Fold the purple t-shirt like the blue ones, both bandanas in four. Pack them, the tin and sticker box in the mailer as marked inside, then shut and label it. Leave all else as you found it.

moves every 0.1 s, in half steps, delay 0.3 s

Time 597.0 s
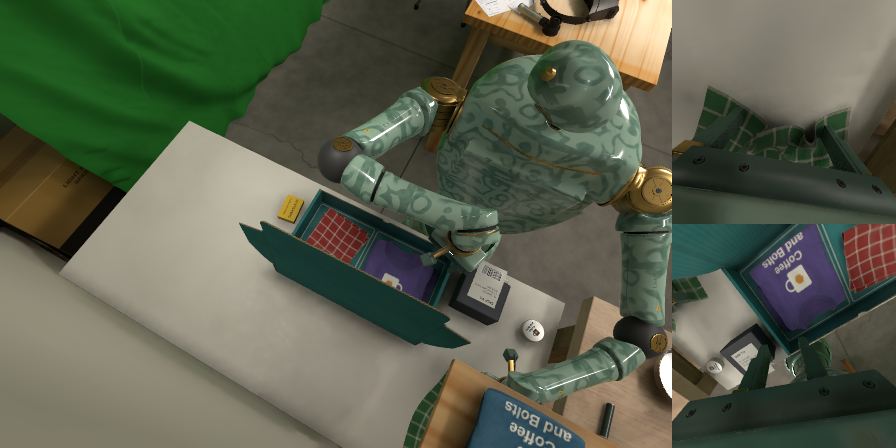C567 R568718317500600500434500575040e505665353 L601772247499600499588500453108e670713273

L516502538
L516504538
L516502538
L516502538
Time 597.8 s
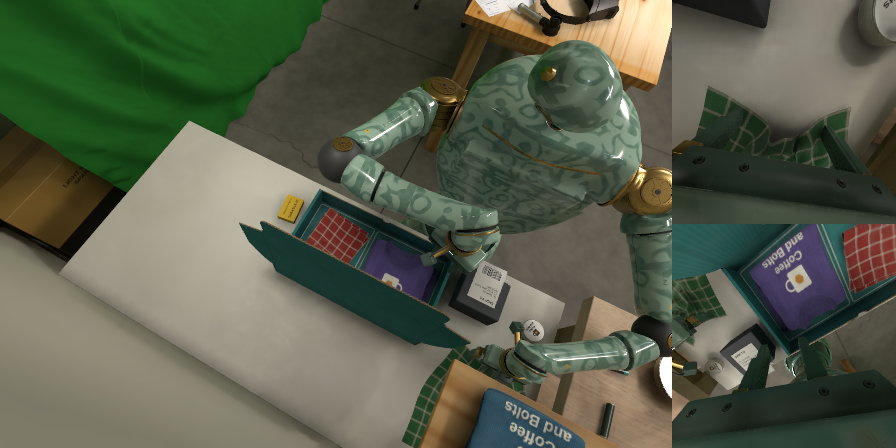C567 R568718317500600500434500575040e505665353 L607772262500600500588500453108e680714274

L506502514
hold
hold
L500498500500500500500
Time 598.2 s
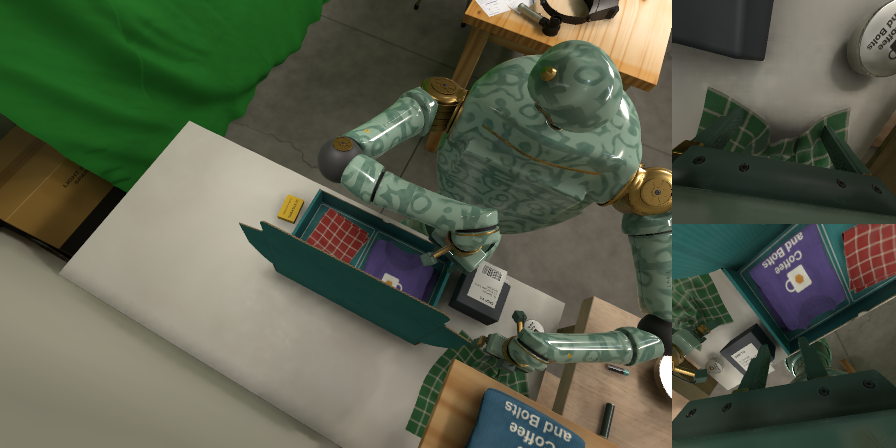C567 R568718317500600500434500575040e505665353 L610772268500600500588500453108e683714275

L501492501
L503486500501500499496
L503478500
L504472498500498500487
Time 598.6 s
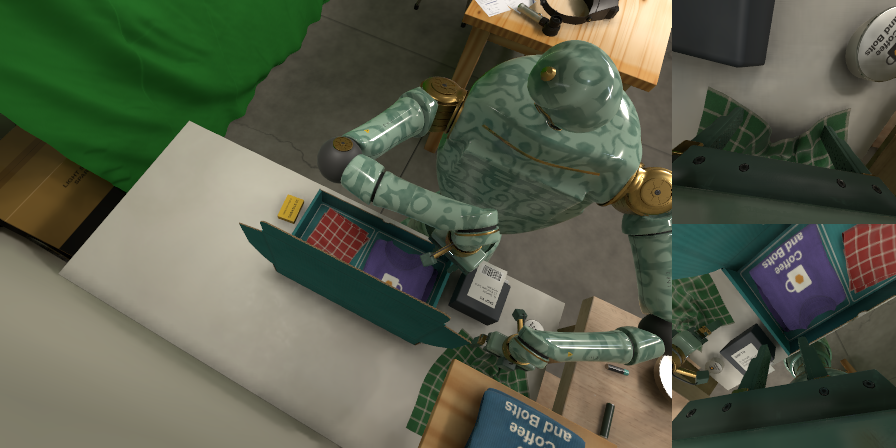C567 R568718316500600500434500575040e505665353 L610772269500600500588500453108e683714275

L508474497500488500500
L514480497500476500487
L520486497500472500500
L525488494499470499487
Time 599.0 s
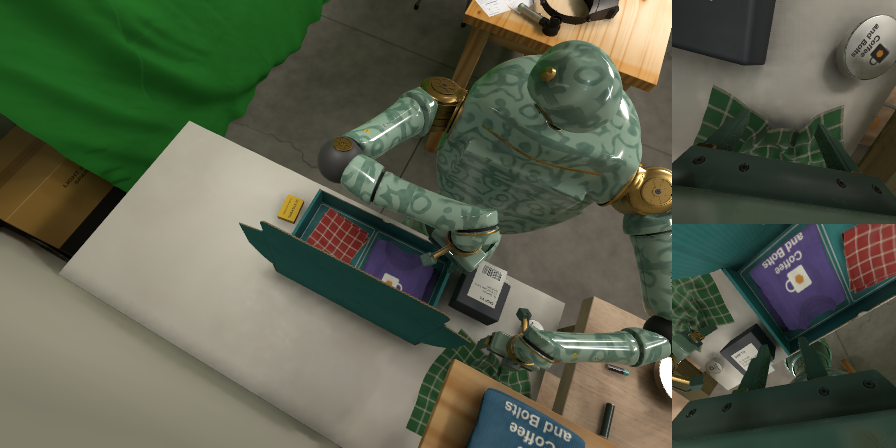C567 R568718317500600500434500575040e505665353 L611767268500600500589500455091e684711274

L528490494499470499500
L530492492500470500488
L528494494500470500500
L525498494500472500490
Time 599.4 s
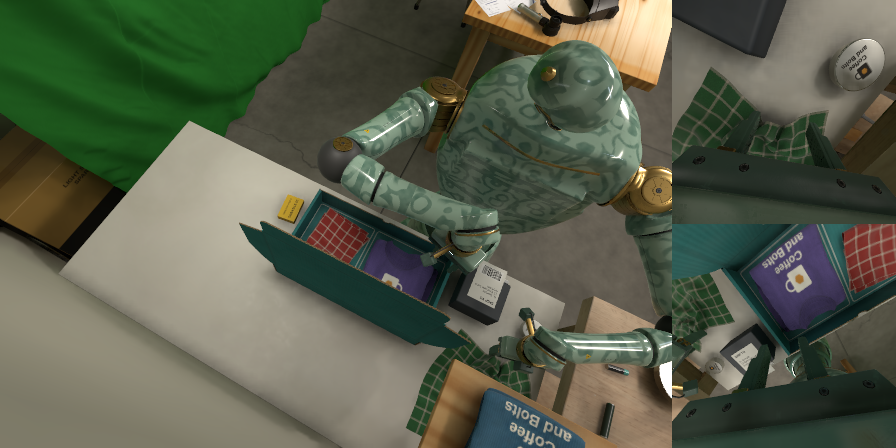C567 R568718317500600500434500575040e505665353 L616764267500600500597500475065e688708274

L522504494501472499500
L521508495501474499495
L515508495500480500500
L510506498500486500500
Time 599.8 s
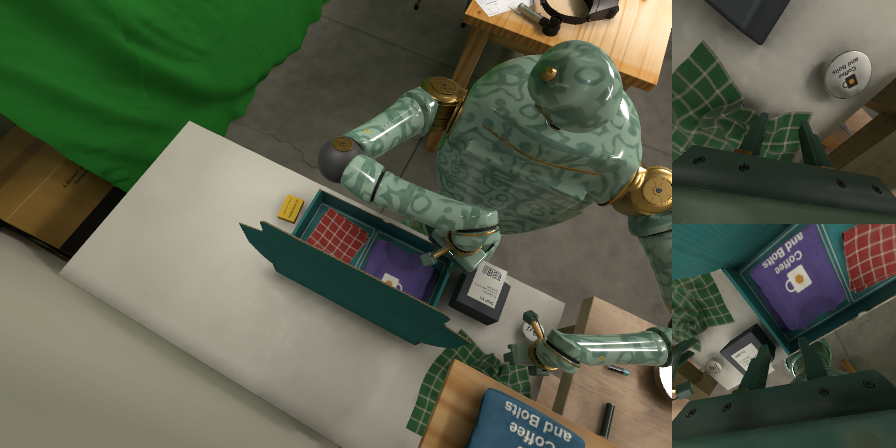C567 R568718317500600500434500575040e505665353 L622763265500600500600500498043e693706275

L506502500
hold
hold
hold
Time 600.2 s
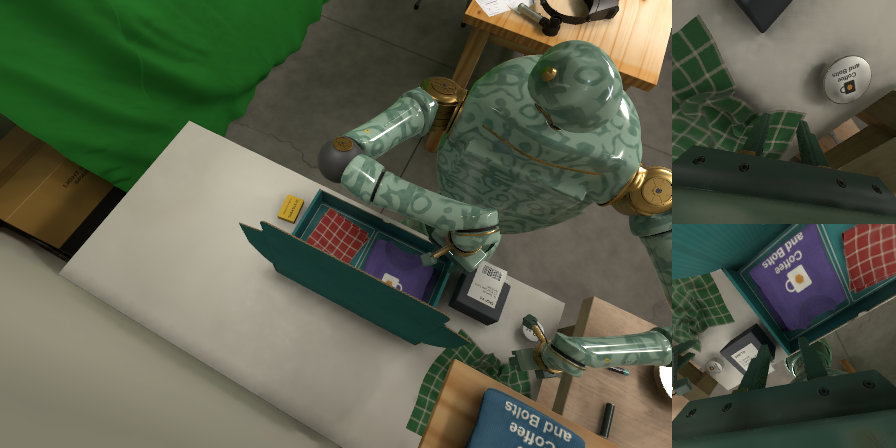C567 R568718317500600500434500575040e505665353 L625765265501600501599499512038e696706276

L500504500
L500508500499498501500
L501512499499496501500
L503514497499496501500
L501516496500496500500
L501516496499494499500
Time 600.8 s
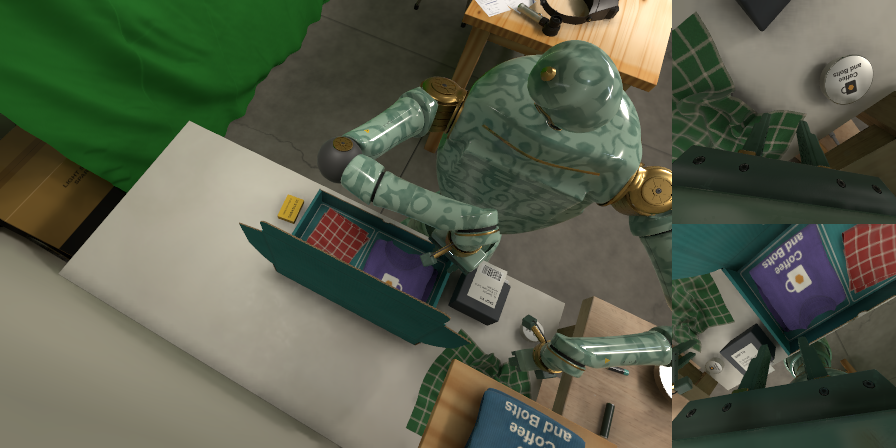C567 R568718316500600500434500575040e505665353 L625766264500600501599500512038e696706276

L501514499
L501510499499498501500
hold
hold
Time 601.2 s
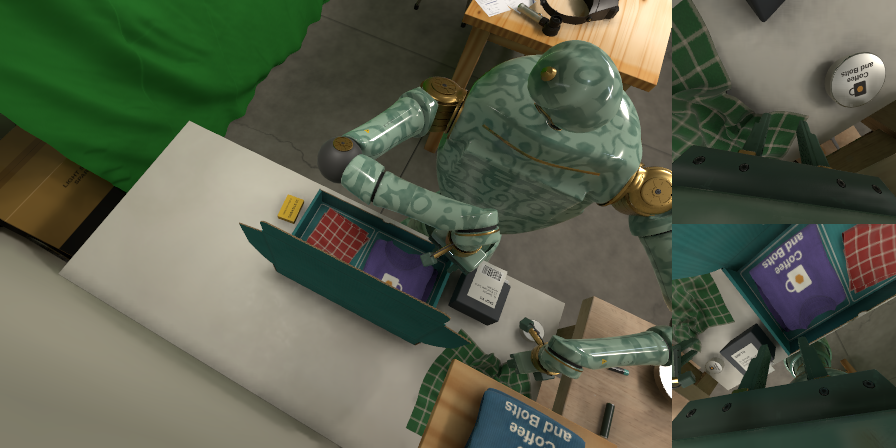C567 R568718316500600500434500575040e505665353 L625770263500600500599500516038e696708276

hold
L501500501
L501502501
L500506500
L500506500
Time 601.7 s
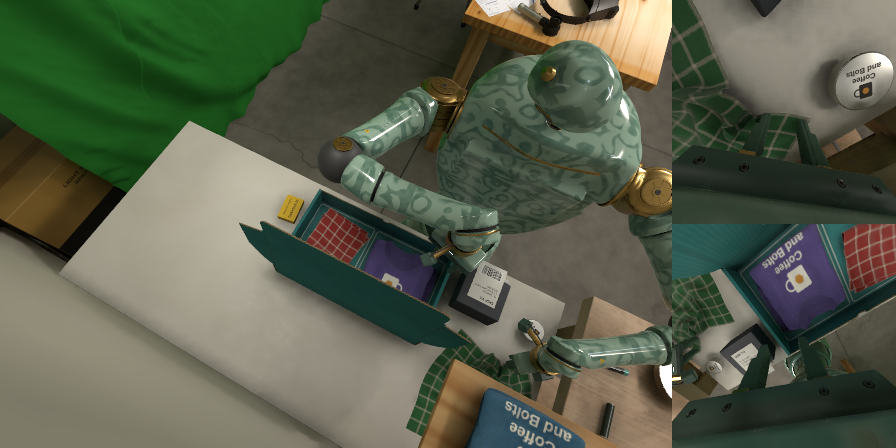C567 R568718317500600500434500575040e505665353 L625771263500600499599500517038e697708277

L501506501
L501506501
hold
L501508501
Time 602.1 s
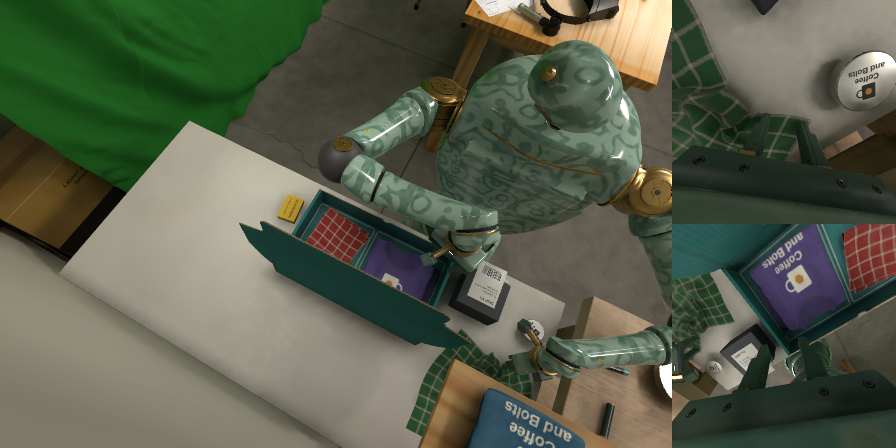C567 R568718317500600500434500575040e505665353 L625772263500600499599501517038e697709277

hold
hold
L501506501500500500495
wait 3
L501506501500500500495
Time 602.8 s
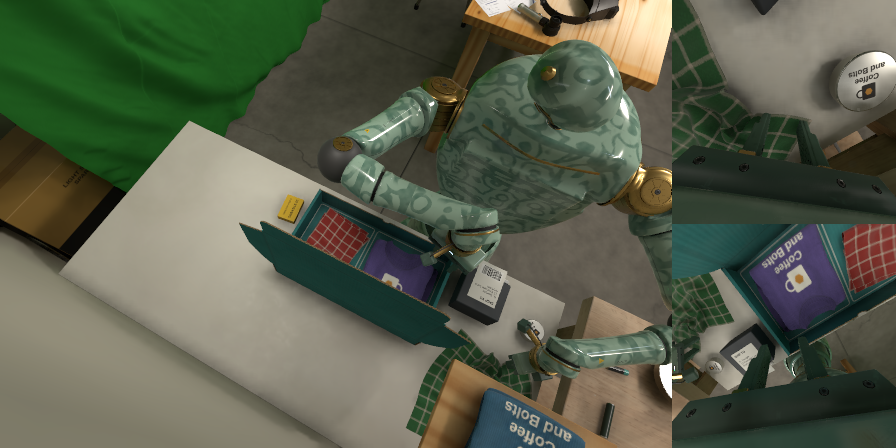C567 R568718317500600500434500575040e505665353 L625772263500600499599501517033e697709277

hold
hold
hold
hold
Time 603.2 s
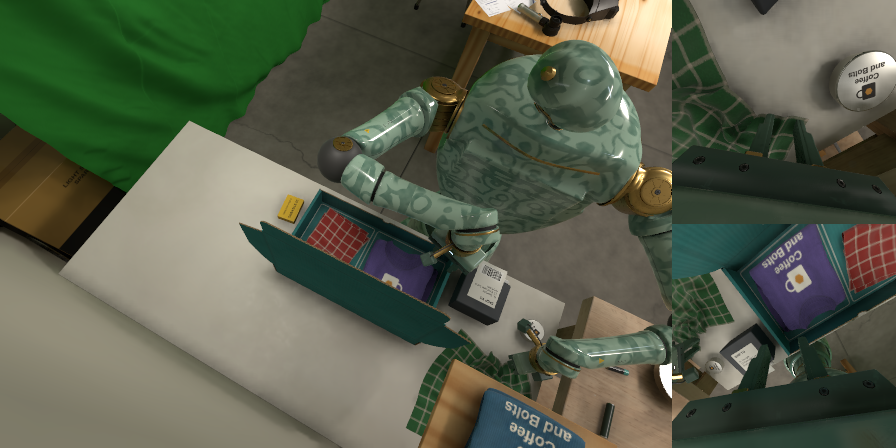C567 R568718317500600500434500575040e505665353 L625772263499600499599501517028e697709277

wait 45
L501506501501500499494
hold
L501506501500500500500
hold
L501506501500500500495
hold
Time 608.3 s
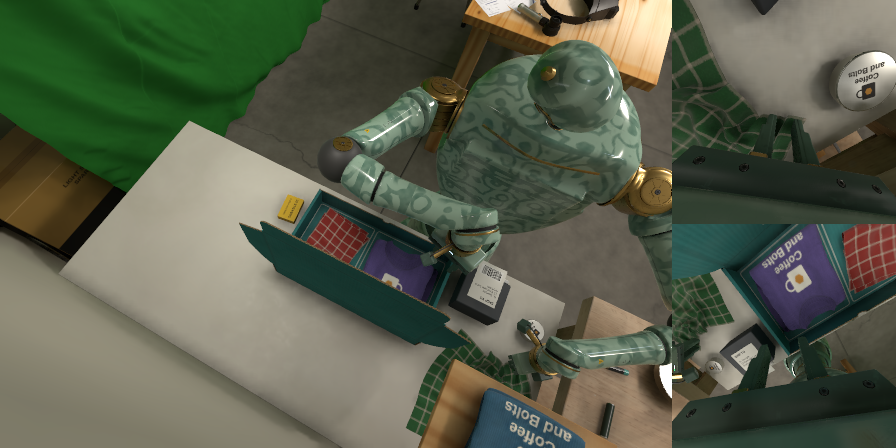C567 R568718317500600500434500575040e505665353 L625772263500600500599500517022e696709277

hold
hold
L501506501500500500495
hold
hold
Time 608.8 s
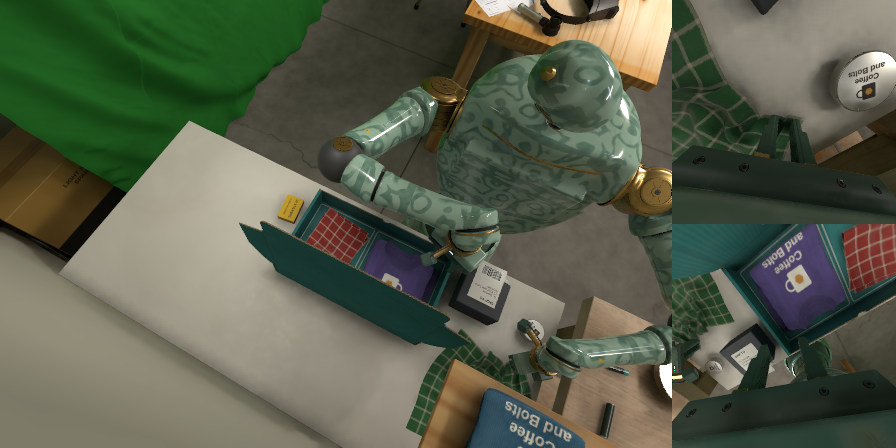C567 R568718317500600500434500575040e505665353 L625772263499600499599501517017e697709277

hold
L500506503501500499496
hold
hold
L501506501
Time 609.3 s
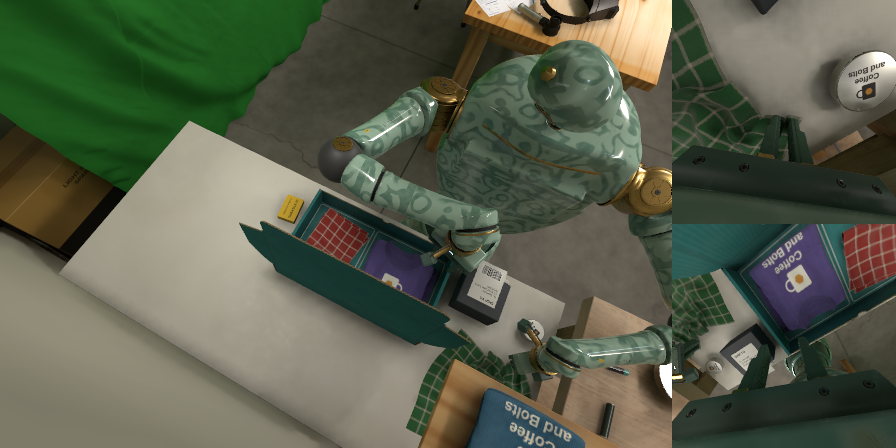C567 R568718317500600500434500575040e505665353 L625772263499600499599501517007e697709277

L501506501500500500495
hold
hold
hold
hold
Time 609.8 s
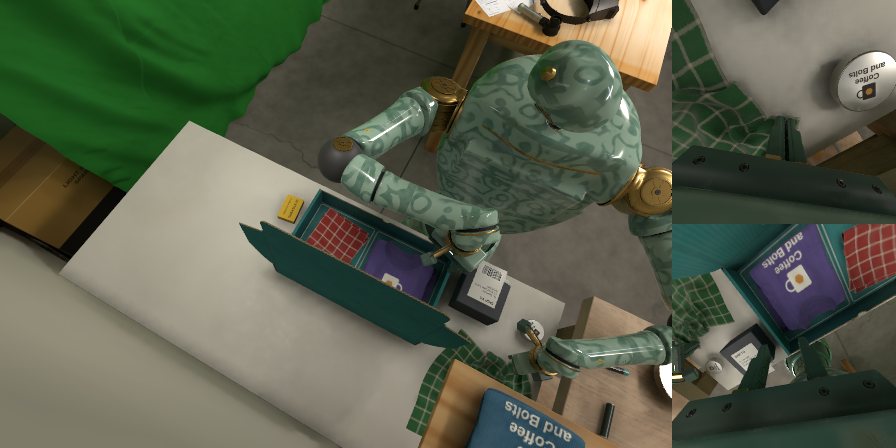C567 R568718317500600500434500575040e505665353 L625772263500600499599501517002e696709277

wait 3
R508502494
R519504485500498500500 L501502501500504500500
R531508474 L501498501500506500500
R537512467500496500500 L501494501501506499500
R542516465 L501488501501508499500
R543518464499496499500 L503486500500510500500
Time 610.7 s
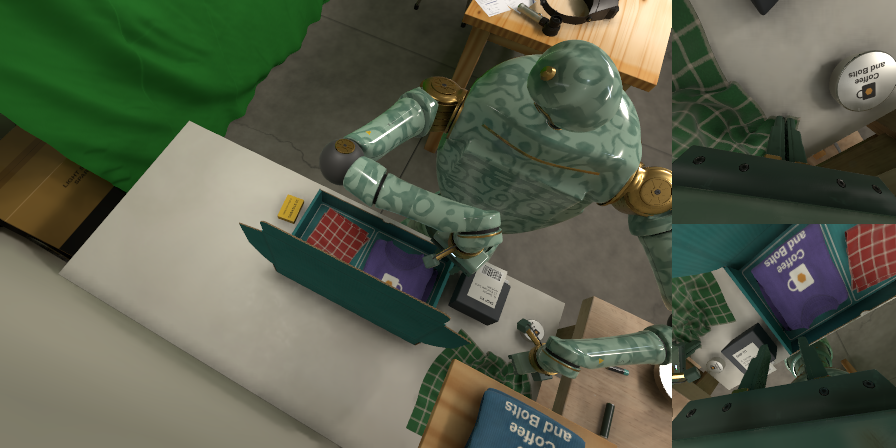C567 R570719314500600500433500574040e508666349 L625772263500600499599501515002e697709277

R540522464499496499500 L503488500500508500500
R537524464499496501500 L503488500500508500500
R536524465499496501500 L503488500500510500500
R533526465499496499500 L506488500500510500500
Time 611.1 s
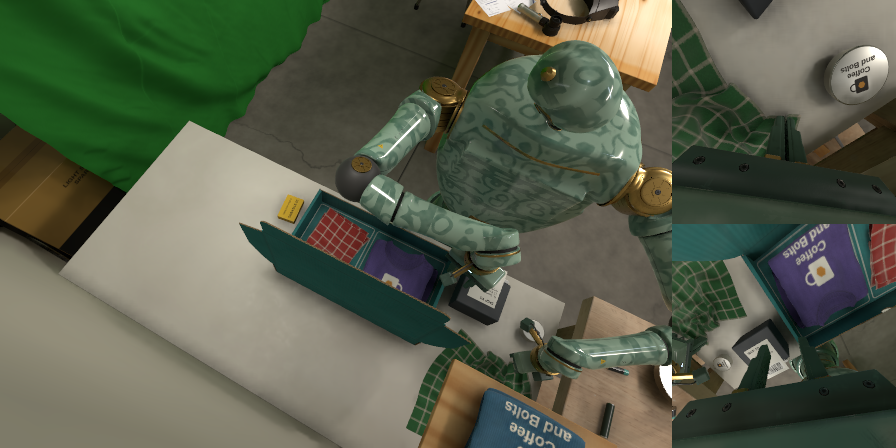C567 R578722307500600501431500572040e515668342 L626770263500600500600500510002e697708277

R530528468499496499500 L506488500500508500500
R526530470499496501500 L503490500500508500500
R523530470499496501500 L504490498500508500500
R522530471499496499500 L506490500500508500500
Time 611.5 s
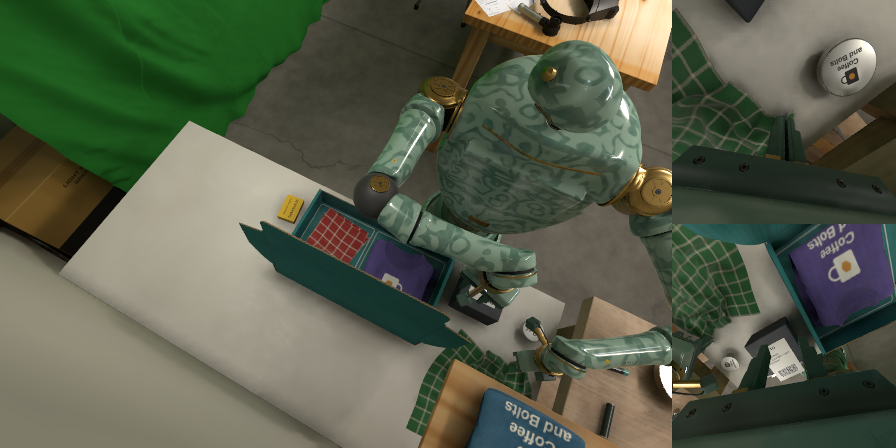C567 R586728299500600501429499570040e523673335 L626768263500600500600500503002e698707277

R518532473499496499500 L506488500500510500500
R516534474 L507490498500512500500
R515536476499498499500 L508490497500514500500
R512538476 L511490497500516500500
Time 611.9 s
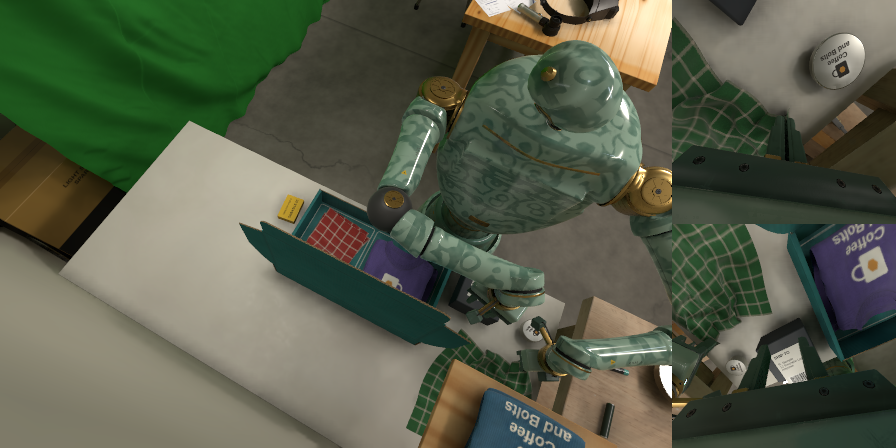C567 R592734292500600501427499568040e531679331 L627766263500600500600500497002e699706277

R509542476499498501500 L511490497500516500500
R509546476499498501500 L514492497501516499500
R509550476 L515492495501516499500
R507550476499498499500 L517492494500516500500
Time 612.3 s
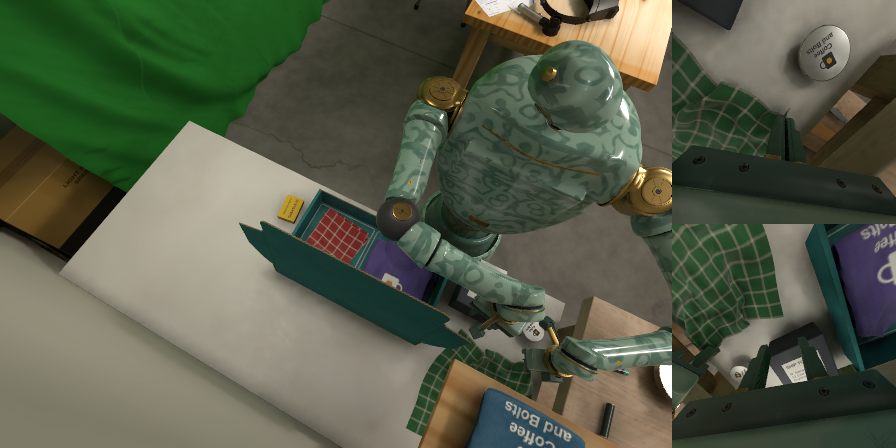C567 R595744286500600501426500567040e538687328 L630763262500600500599500484002e701704277

R501548479 L517492494500516500500
R501546482499498501500 L515492495500514500500
R500538486 L513494495500510500500
R500526492 L508496497500508500500
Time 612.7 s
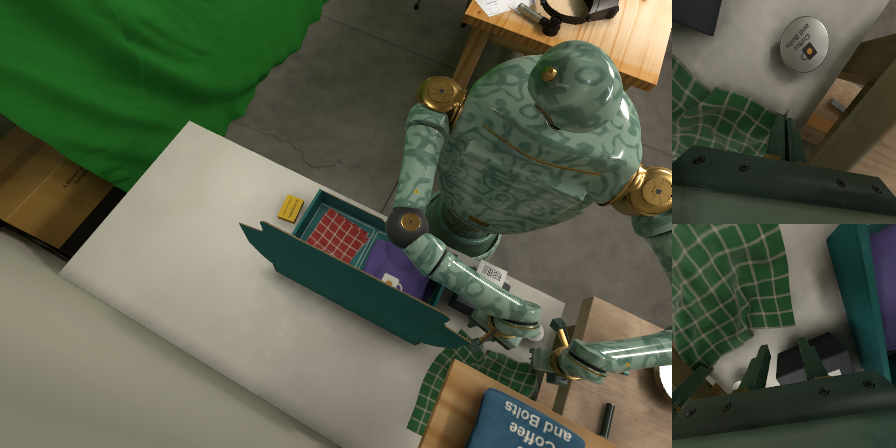C567 R597754281500600501425500566040e542693328 L633762261501600500597499474002e703703278

R500512497499500499500 L506498500
hold
hold
hold
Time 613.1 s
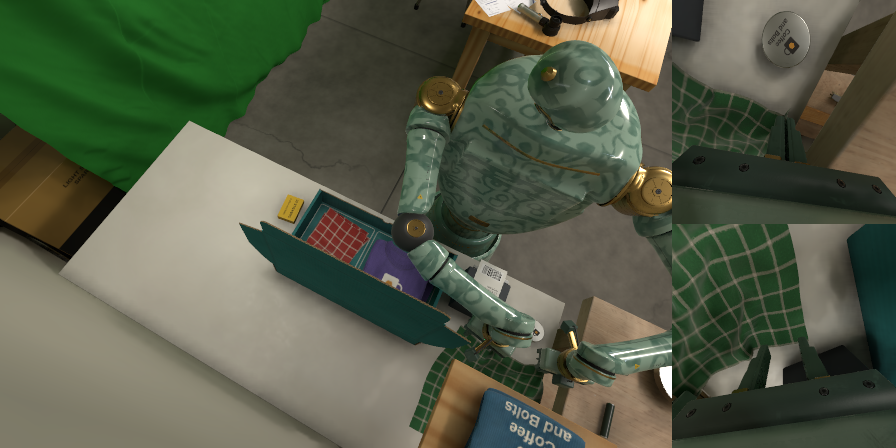C567 R597762277499600501424499565040e546699328 L635761259500600500594500466002e705702279

R499502504500498500500
R497504509
R496510513500498500500
R496514516500496500500
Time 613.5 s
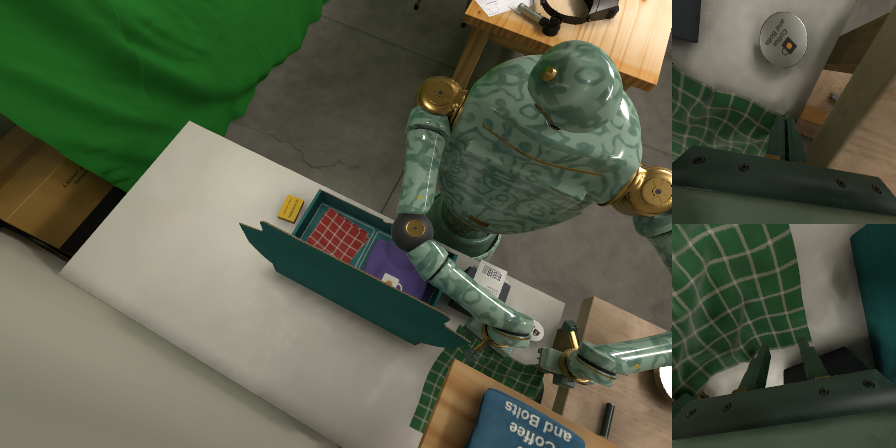C567 R597763277500600500424500565040e546699328 L636761259501600500594500465002e706702279

R498516514500496500500
R497518511500496500500
R499520507
R500518503
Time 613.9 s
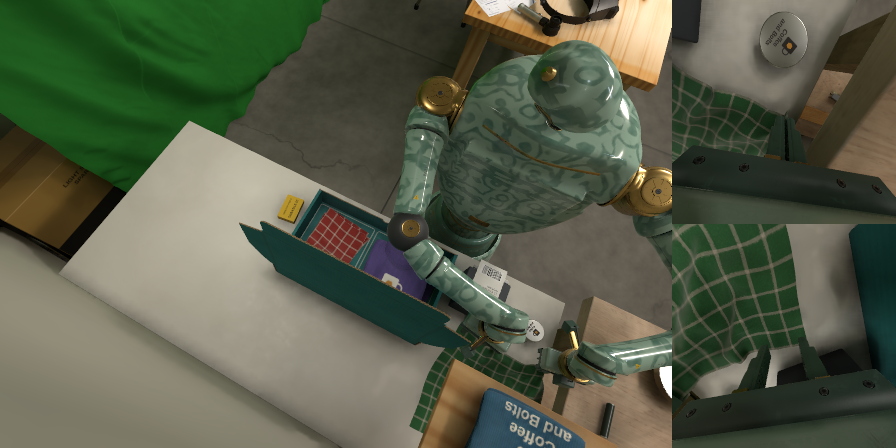C567 R596765280500600500422500563040e544701329 L636761259501600500594500465002e705702279

R501514501
R501510501
hold
R499500501
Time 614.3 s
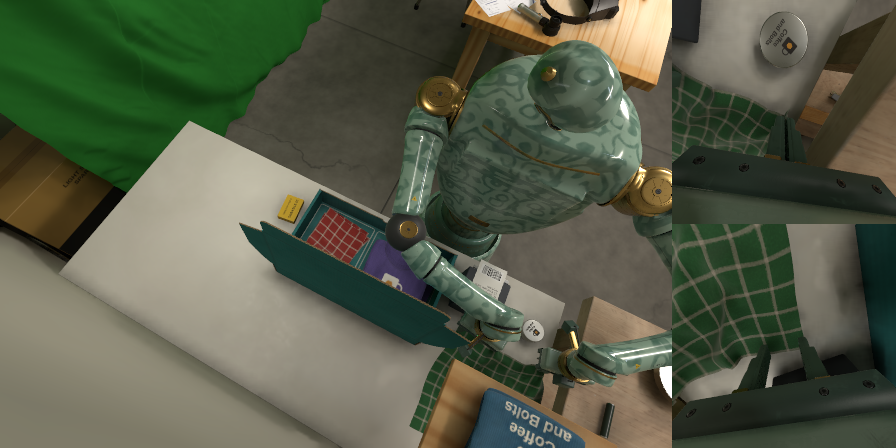C567 R596769281500600500421500562040e543704330 L636761259501600500594500465002e705702279

hold
hold
hold
R500502500
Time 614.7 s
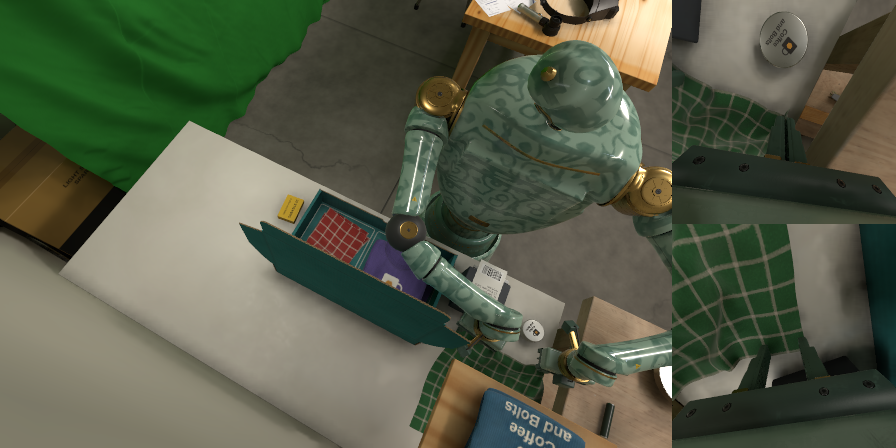C567 R596771281500600500421500562040e543705330 L636761259501600500594500465002e705702279

R500506500
R501506501
R501506501
R501506501500500500497
R500508503
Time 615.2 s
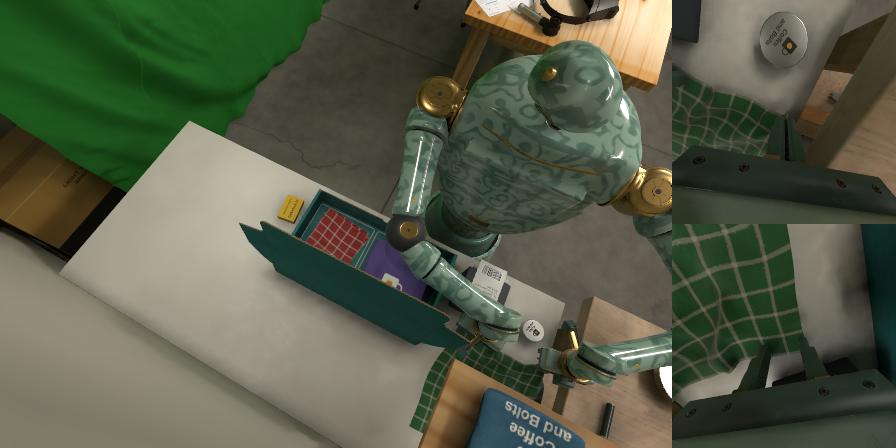C567 R596771281500600500421500562040e543705330 L636761259501600500594500465002e705702279

R499508501
hold
hold
R499508501501500501496
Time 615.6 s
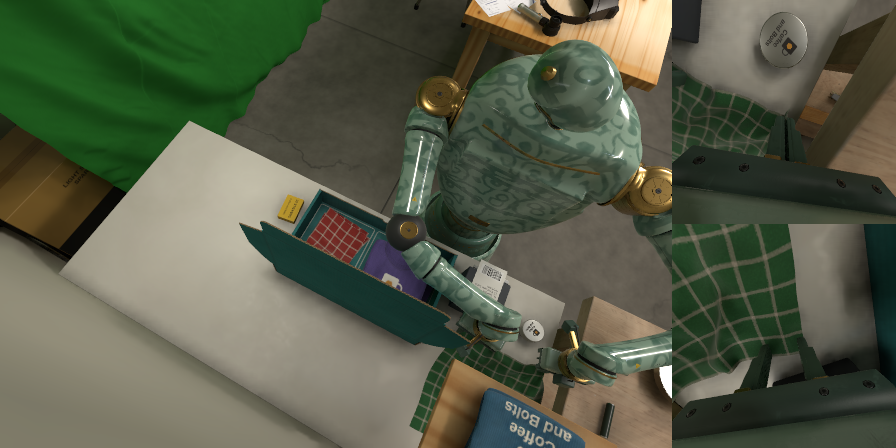C567 R596772281501600500421501562037e544705330 L636761260501600500594499465002e705702279

hold
R499506501
hold
R499506501500500500495
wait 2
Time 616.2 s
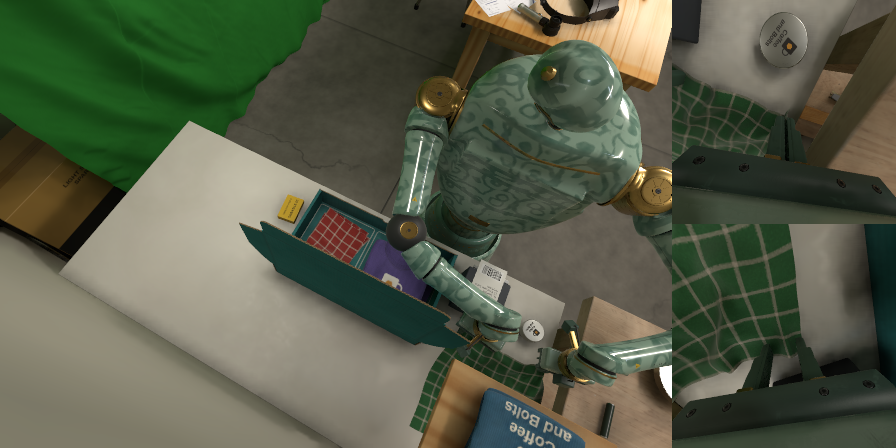C567 R596772281500600500421500562033e544705330 L636761260501600500594500465002e705702279

hold
R500508503501500501494
hold
R499506504
hold
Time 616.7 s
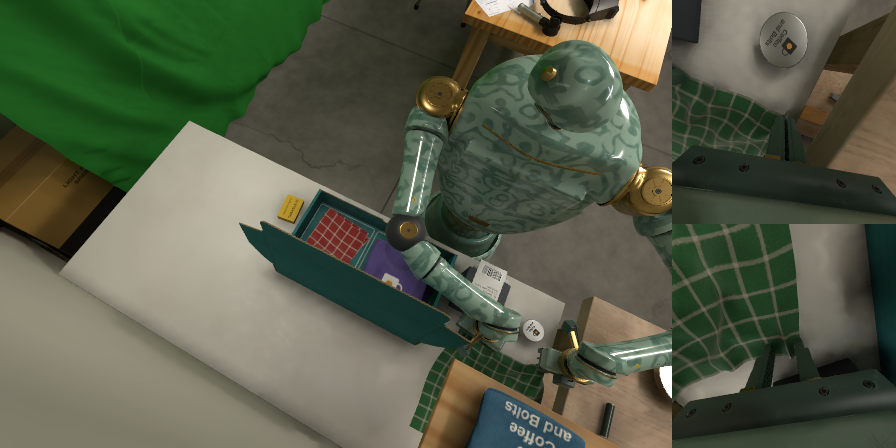C567 R596772281501600500421501562028e543705330 L636761259501600500594500465002e705702279

R499506501500500500495
hold
R499508501501500501500
hold
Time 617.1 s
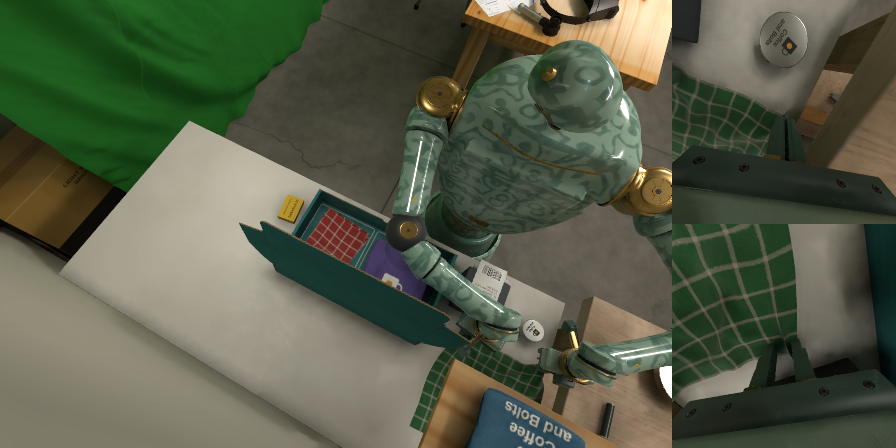C567 R596772281500600500421501562017e543705330 L636761259501600500594500465002e705702279

R499506501501500501495
hold
hold
hold
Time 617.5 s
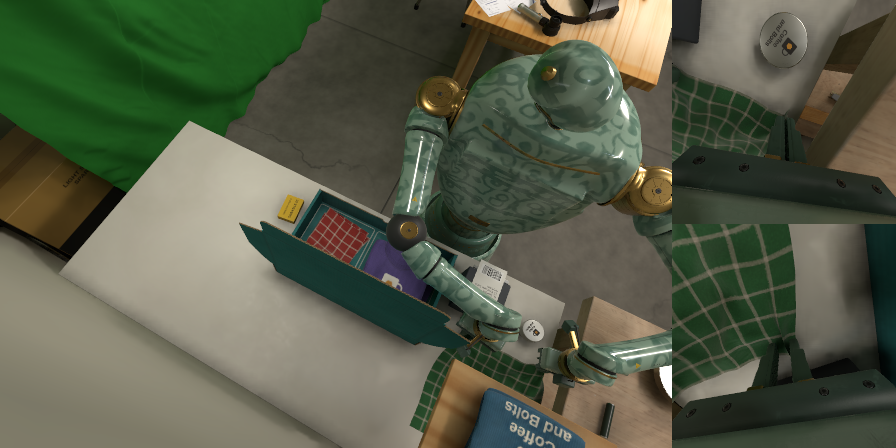C567 R596772281500600500421500562012e544705330 L636761260501600500594500465002e705702279

R497508503500500500496
hold
hold
R500506503
R500506503501500501495
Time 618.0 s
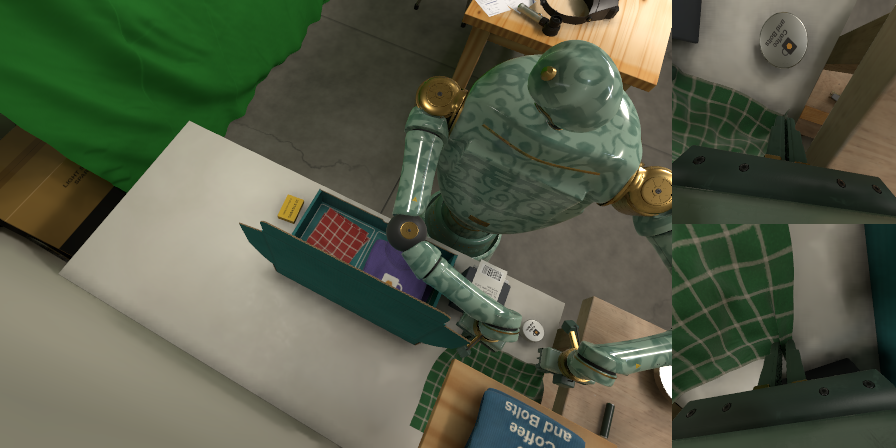C567 R596772281500600500421501562008e543705330 L636761259500600500594500465002e705702279

hold
hold
R499508501
hold
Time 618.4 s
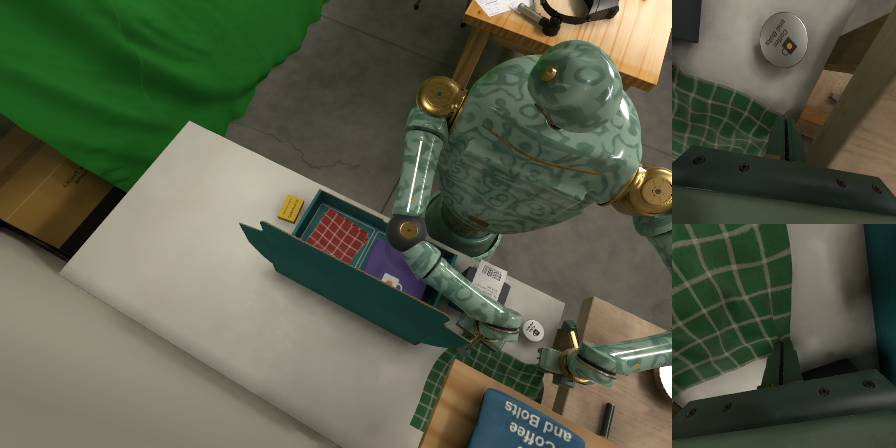C567 R596772281500600500421500562002e544705330 L636761259501600500594499465002e705702279

R500506503
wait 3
R499498501500498500500 L499496499500502500500
R497486500500496500500 L499492499500504500500
R496468499500494500500 L499486499500506500500
R494454500500490500500 L499480499500508500500
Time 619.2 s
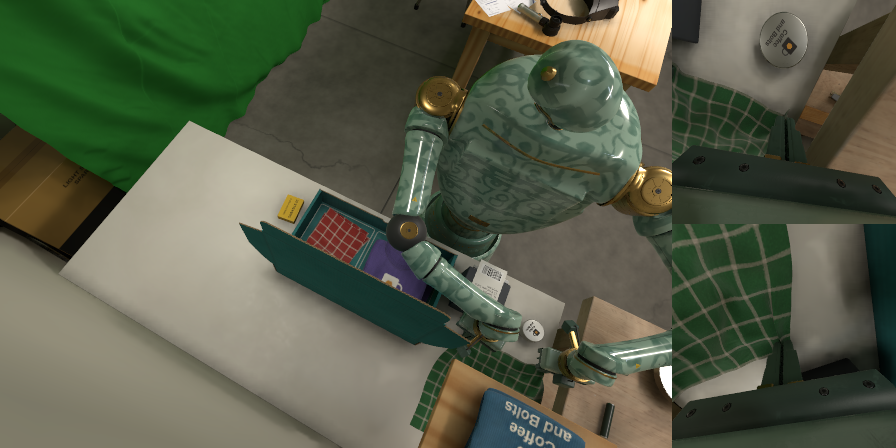C567 R596772281500600500421500561002e544705330 L636761259501600500594499465002e705702279

R494448500500488500500 L497476497501510501500
R494446500500488500500 L497474497501510501500
R494444500501488501500 L499470499499510501500
R494446500501488501500 L499468501499510501500
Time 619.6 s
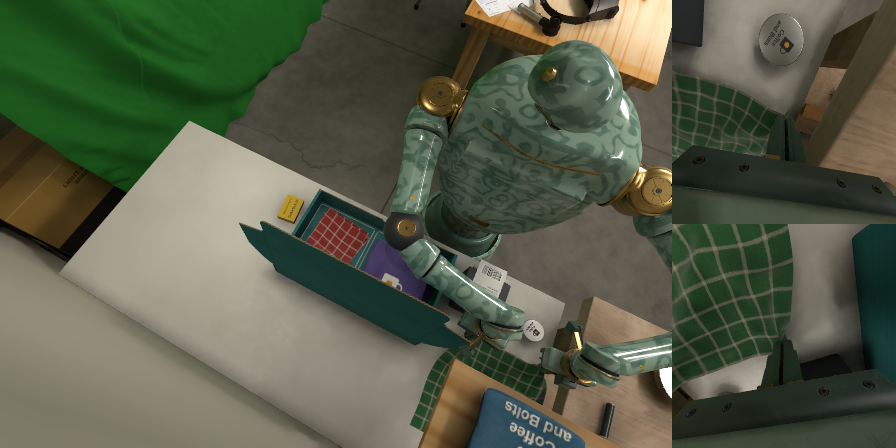C567 R595763281500600499417500555002e541700329 L635757259500600500591500459002e705701278

R496446502499492501500 L499464501499508501500
R497446503496496502500 L497462500496504502500
R496446504496498502500 L499456501496502502500
R494444503494500503500 L499452501494500503500
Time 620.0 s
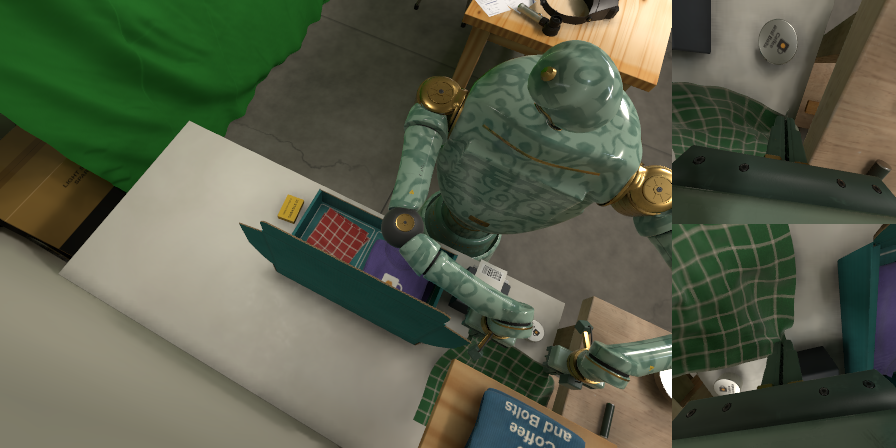C567 R594752281500600500413500549002e540695329 L635751258499600500589501454002e705699278

R494444503494500503500 L497448503494500503500
R497446506496500504500 L496444504494500503500
R497446503496500504500 L494440506494500503500
R497446503494500503500 L496440504494500503500
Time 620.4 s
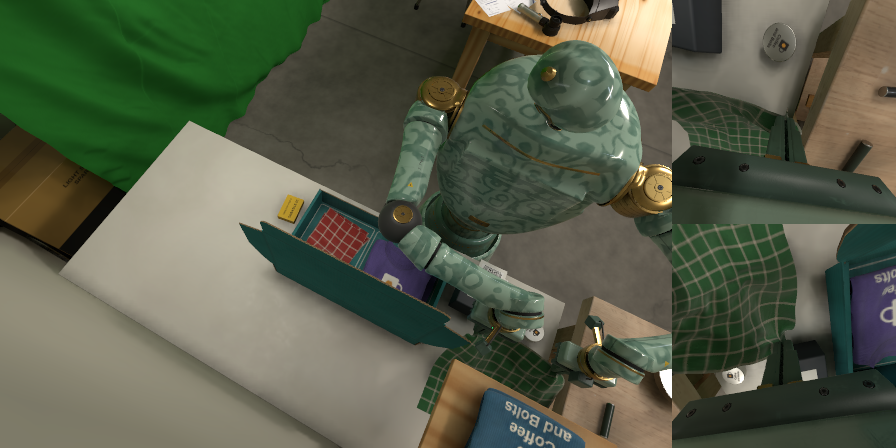C567 R593740281498600495412500548002e537687329 L634741258497600496588500453002e706695277

R496446504494500503500 L496440504494500503500
R494446506494500503500 L496440504494500503500
R494444506494500503500 L496442504494500503500
R497444506494500503500 L494444506494500503500
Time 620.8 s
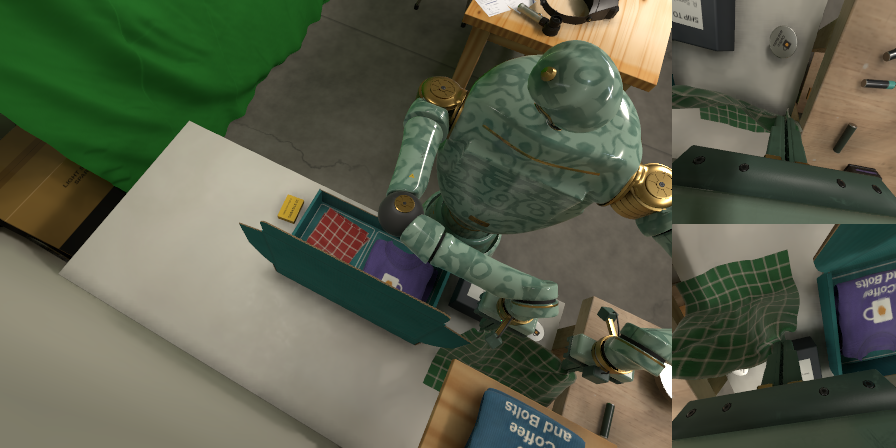C567 R592728282495599491412500548002e536678329 L633728259495599491588500453002e706689277

R496446504494500503500 L494446506494500503500
R493446504494500503500 L494446506494500503500
R494444506494500503500 L494446506494500503500
R494444506493500504500 L494446506494500503500
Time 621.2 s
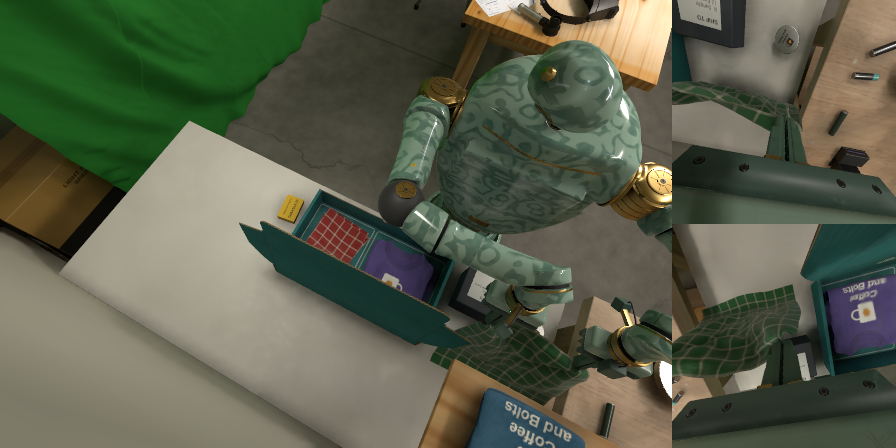C567 R591715283493599486412500548002e534667331 L632714260492599486588500453002e706681276

R494446506493500504500 L496446504494500503500
R494446506494500503500 L496446504494500503500
R494446506496500504500 L493446504494500503500
R494446506496500504500 L492446506494502503500
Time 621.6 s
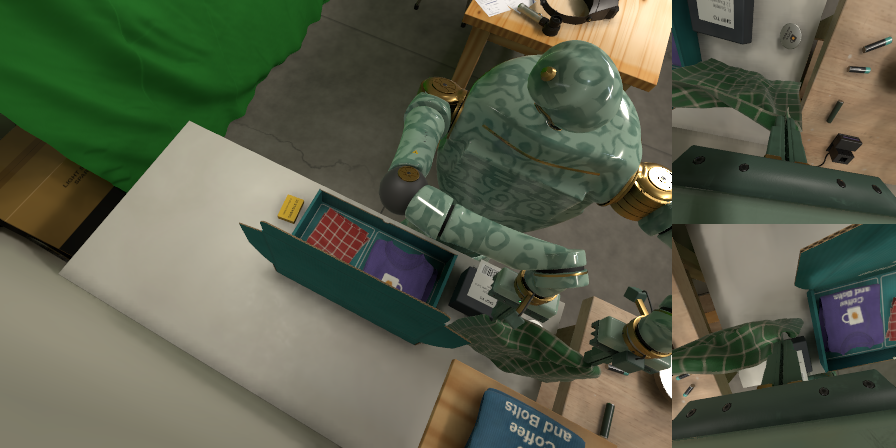C567 R589704284490598482412500548002e534660333 L631703261490598482588500453002e705676276

R494444506494500503500 L493444507493502504500
R492446506494500503500 L493444507493500504500
R492448506494500503500 L493448507494500503500
R494450506494500503500 L492452506496500502500
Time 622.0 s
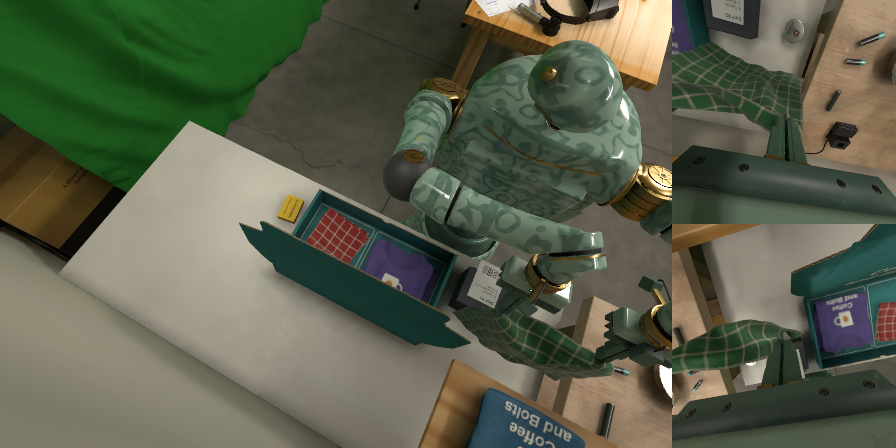C567 R588692285488597478412500548002e535652336 L630691262488597478588500452002e703669276

R496462504494500503500 L493464504496500502500e496468507
R496474504 L497474503e499476507
R497486503 L500486503499500501500e502490504
Le501498501
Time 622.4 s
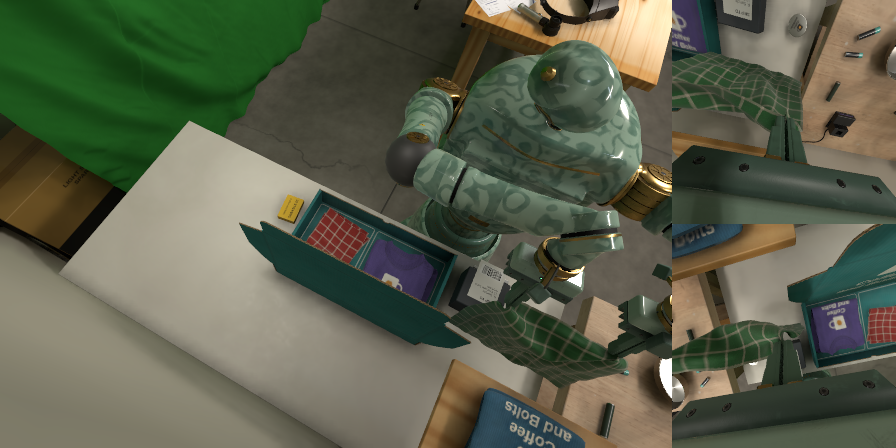C567 R587680286485595473412500548002e535643340 L628679264486595474588500452002e701660277

hold
hold
hold
hold
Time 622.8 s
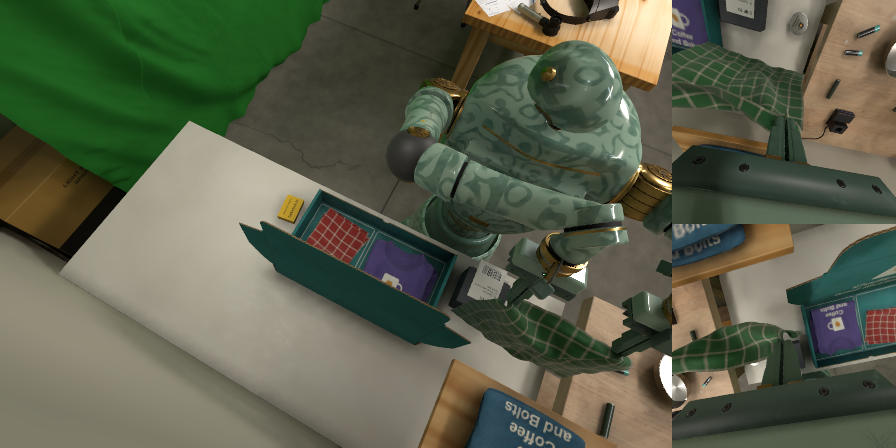C567 R586679286485595473412500548002e535642341 L628678264485595473588500453002e701659277

hold
hold
hold
hold
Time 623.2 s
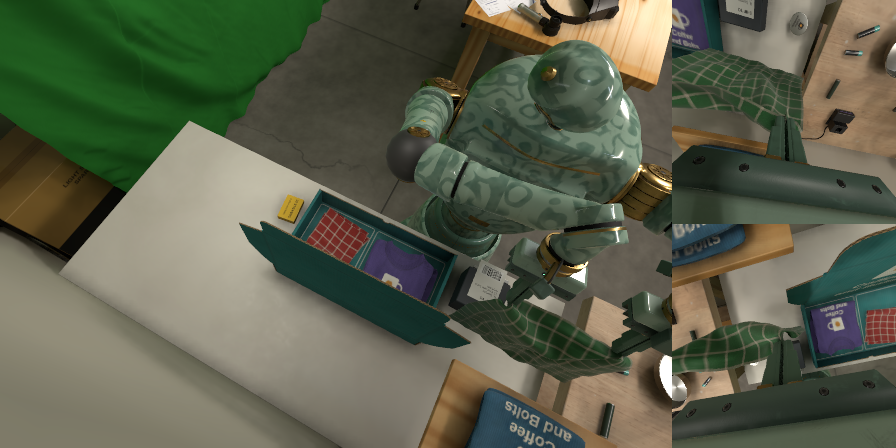C567 R586679286485595473412500548002e535642341 L628678264485595473588500453002e701659277

hold
hold
hold
hold
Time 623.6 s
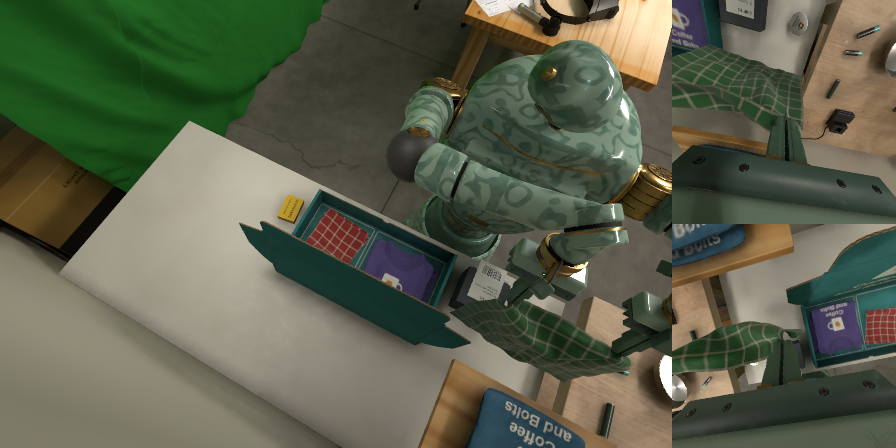C567 R586679286485595473412500548002e535642341 L628678264485595473588500453002e701659277

hold
hold
hold
hold
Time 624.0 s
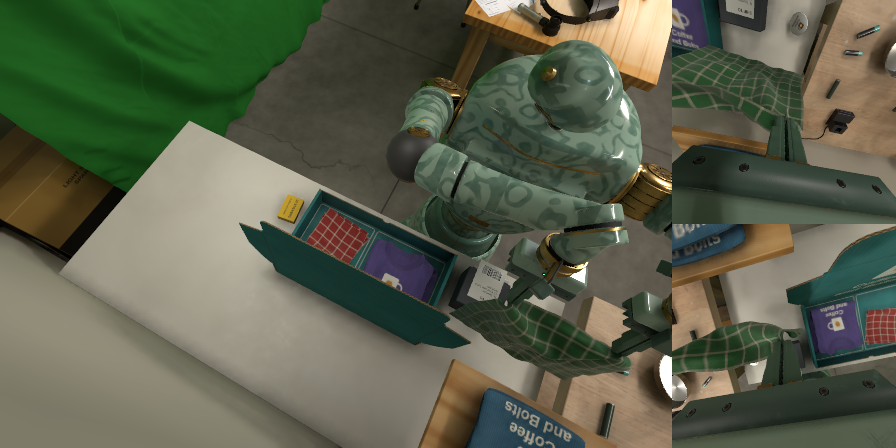C567 R586679286485595473412500548002e535642341 L628678264485595473588500453002e701659277

hold
hold
hold
hold
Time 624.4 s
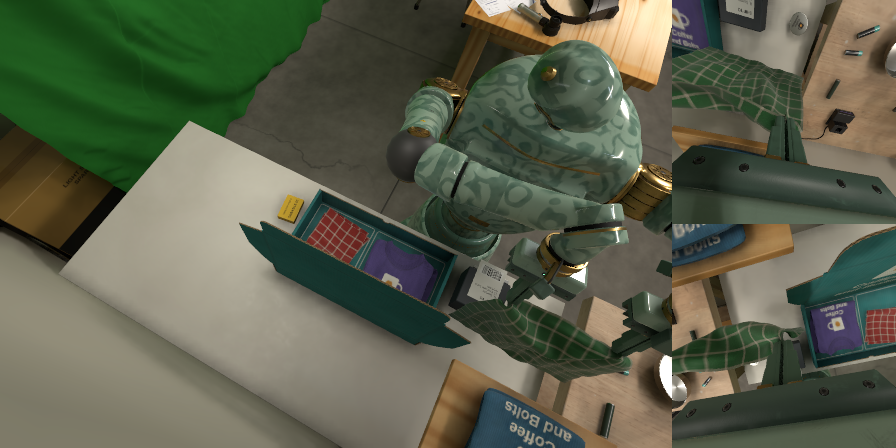C567 R586679286485595473412500548002e535642341 L628678264485595473588500453002e701659277

hold
hold
hold
hold
